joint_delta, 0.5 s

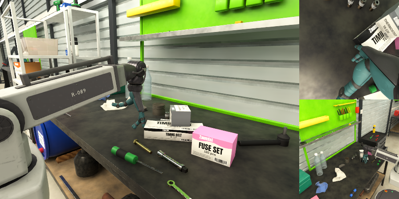R joints -8 99 24 2 -104 50, 509 109 65, -52 41 -75, 55 -51 -66, 93, tips 15 -37 105, 27 140 93, 4 96 123, -12 100 119, -39 120 81. Torso joints 577. Camera 57 -511 344, 67 70 -24, 72 -69 0

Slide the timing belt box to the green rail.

R551498505501514405500t500500501i500502497m500500500r500500500l501501499
